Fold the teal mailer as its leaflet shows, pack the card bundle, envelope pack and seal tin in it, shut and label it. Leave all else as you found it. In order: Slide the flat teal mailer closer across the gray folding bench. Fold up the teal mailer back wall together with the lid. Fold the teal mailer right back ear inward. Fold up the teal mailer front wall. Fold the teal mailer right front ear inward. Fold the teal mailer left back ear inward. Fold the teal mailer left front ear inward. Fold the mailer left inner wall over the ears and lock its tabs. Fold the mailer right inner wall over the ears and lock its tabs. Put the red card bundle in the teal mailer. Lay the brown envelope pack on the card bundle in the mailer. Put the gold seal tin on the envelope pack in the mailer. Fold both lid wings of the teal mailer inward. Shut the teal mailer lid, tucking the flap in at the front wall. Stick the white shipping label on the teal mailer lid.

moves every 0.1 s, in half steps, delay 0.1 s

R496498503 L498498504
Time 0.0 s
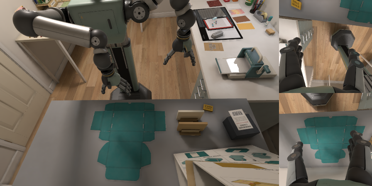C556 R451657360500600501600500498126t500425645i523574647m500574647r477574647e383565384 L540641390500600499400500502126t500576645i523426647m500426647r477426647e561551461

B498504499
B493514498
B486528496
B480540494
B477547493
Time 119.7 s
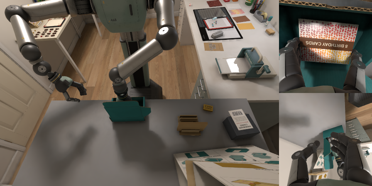C556 R395665360547586482537500593031t500475645i523523646m500523646r477523646e329580439 L459704350500599486600500498126t500580642i523425646m500424646r477423645e521600387

L502524502
L504516503
L504508503
L502502502
Li500508503r500508503
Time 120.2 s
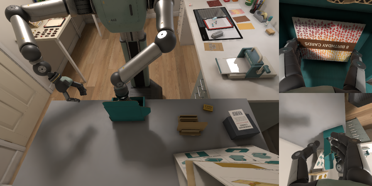C556 R395665360547586482537500593031t500475645i523523646m500523646r477523646e329580439 L459709350499599488600500498126t500581642i523425645m500425646r477425646e519604387

hold
Lt500488505
L502500502500500498500t500495502i500503501m500503501r500504501
Lt500501500i500500501m500499500r500500499
Li500499500r500499500
Lt500500499i500499500m500499499r500499499
Lt500500499i500499500m500499499r500498499
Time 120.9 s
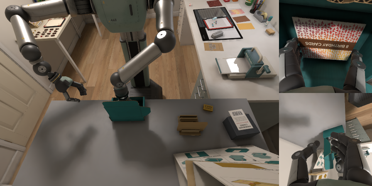C556 R395665360547586482537500593031t500475645i523523646m500523646r477523646e329580439 L459709350500599488600500498126t500582642i523424645m500424646r477424645e519604387

Lt500502499i500498500m500498499r500498499
Lt500506497i500494497m500494497r500494497
Lt500505497i500490494m500493496r500493496
Lt500502498i500491493
Li500494495
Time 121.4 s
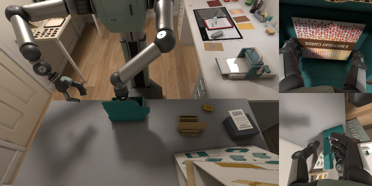C556 R395665360547586482537500593031t500475645i523523646m500523646r477523646e329580439 L459709350500599488600500498126t500586639i523417642m500418642r477418642e519604387

Li500500499
L504498503i500502501
L504494503i500502502
L502488502
L502470502498500502500t500500501i500501501
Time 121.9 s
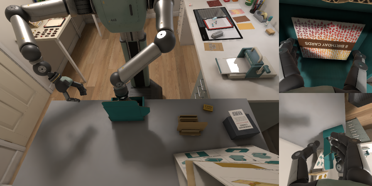C556 R395665360547586482537500593031t500475645i523523646m500523646r477523646e329580439 L459708350500599488600500498126t500586638i523415640m500416641r477416641e519604387

L501450504
L507434505496500499500
L513422508494500499500
L526420514492500501500t500499500e541450498
L546424519488500500500e558450503
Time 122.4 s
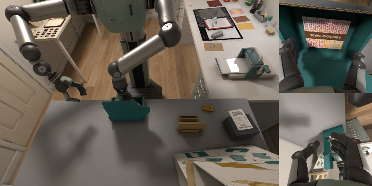C556 R395665360547586482537500593031t500475645i523523646m500523646r477523646e329580439 L460692351500599484600500498126t500586639i523416641m500416641r477416641e524596387

L574440521484500500500e579456510
Re503496494 L600452523478500501500e598446519
L622466525474500500500e613456530
L628476522469500501500e627476544
L633488518467500501500e629496556
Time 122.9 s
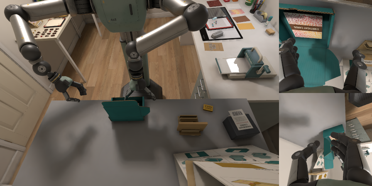C556 R395665360547586482537500593031t500475645i523523646m500523646r477523646e329579439 L485678356499593464600500498126t500585639i523416641m500416641r477416641e549582391

L633486514465500501500e640518576
L615492502465502503500e631536583
L597502487461502502500e615544593
L578506478461502502500
L557508474465502503500
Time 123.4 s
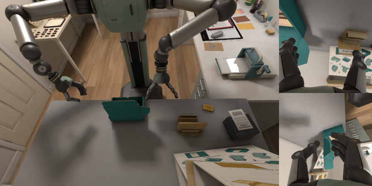C556 R395665360547586482537500593031t500475645i523523646m500523646r477523646e329580439 L516677355497576435600501497126t500585639i523416641m500416641r477416641e584587412

L539508472471502502500e553550575
L535508471473502502500e539548565
L533508469473502502500e525544548
L535508467471502502500e513542532
L548512465467502501500e505544521
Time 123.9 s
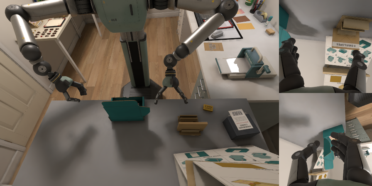C556 R395665360547586482537500593031t500475645i523523646m500523646r477523646e329580439 L528679348496558418600500496126t500585639i523416641m500416641r477416641e599600432

L556518462465502503500e500546514
L562520463465502503500
L570522468467502501500
L568522476473502502500
L553518486482502501500
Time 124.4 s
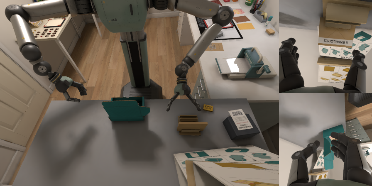C556 R395665360547587482537500593031t500475645i523523646m500523646r477523646e329580439 L545685338495533406600500494126t500585639i523416641m500416641r477416641e599610436

L531512493490500500500
L512504498
L502500500498500500500
L500498502
hold
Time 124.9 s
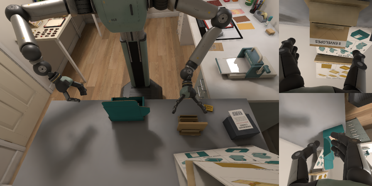C556 R395665360547587482537500593031t500475645i523523646m500523646r477523646e329580439 L551687337494526404600500494126t500585639i523416641m500416641r477416641e599613436

L500498500t500503498i500497498m500497498r500497498
L501502492t500506495i500494495m500494495r500494495
L501508480t500508494i500492494m500492494r500492494
L503514468
L502518460
L502518458e479510468
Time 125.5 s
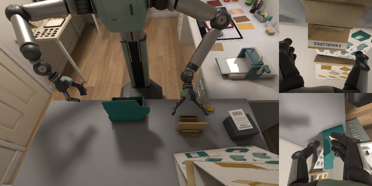C556 R395665360547587482537500593031t500475645i523523646m500523646r477523646e329580439 L552689332494526404600500493126t500592634i523409636m500409636r477409636e597614434

L502516460e477508466
L502512464
L500510472
L499506482
L498500490
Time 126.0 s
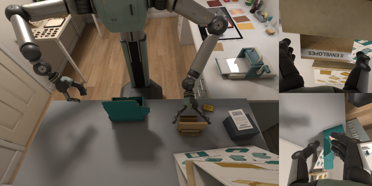C556 R395665360547587482537500593031t500475645i523523646m500523646r477523646e329580439 L552693321494526404600500493126t500593633i523408635m500408635r477408635e592617427

L498498498
hold
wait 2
Lt500497502i500503502m500502501r500503502
Lt500494505i500506505m500506504r500506505
Lt500491507i500510507m500509507r500510507
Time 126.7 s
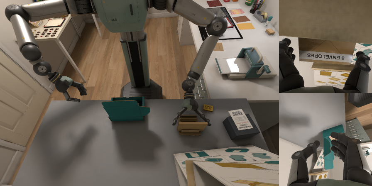C556 R395665360547587482537500593031t500475645i523523646m500523646r477523646e329580439 L552694320494526404600500494126t500593634i523409635m500409635r477409635e591617426

Lt500489508i500511508m500511508r500511508
Lt500488507i500512507m500511507r500511507
Lt500493504i500505503m500506503r500504503
Lt500499501i500505503m500506503r500500499
Lt500495502i500501500m500501500r500503501
Lt500490505i500504502m500504502r500506503
Lt500485506i500505502m500505502r500508504
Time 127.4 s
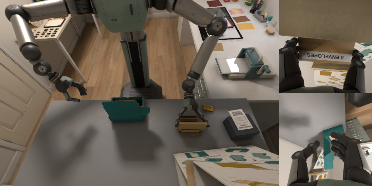C556 R395665360547587482537500593031t500475645i523523646m500523646r477523646e329580439 L552694320494526404600500494126t500583641i523422644m500420643r477419642e591617426

L500496502i500506502m500506503
L500488502t500486506i500507503m500507503r500509504
L500474502
L497454504t500488505
L497438508
L498426512
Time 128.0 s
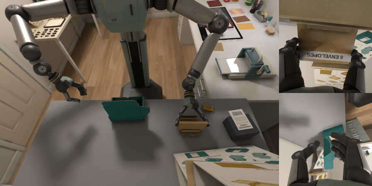C556 R395665360547587482537500593031t500475645i523523646m500523646r477523646e329580439 L552687320494526404600500494126t500581642i523423645m500421644r477420643e595613429

L498430514
L496446514
L497468510
hold
L500494502
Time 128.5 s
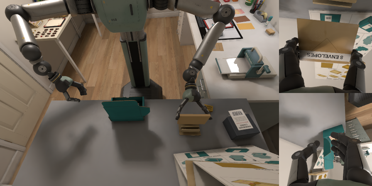C556 R395665360547587482537500593031t500475645i523523646m500523646r477523646e329580439 L551673323494526404600500494126t500581642i523423645m500421644r477420643e599607435

hold
hold
L486496512504500501500e497494491
L468492521508500499500
L444486534514500498500
